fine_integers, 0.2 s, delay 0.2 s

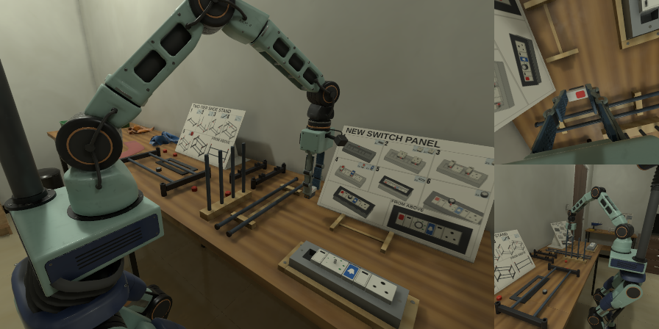R 528 -257 110, 1 0 -100, -100 4 -1, 44. Base. Camera -124 -544 445, 71 61 -36, 65 -76 1
52763,-25667,11049,-21706,22685,-102,4355,0,0,0

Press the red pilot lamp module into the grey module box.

48688,-27663,13336,-28251,13711,7,3279,-3,-10,0
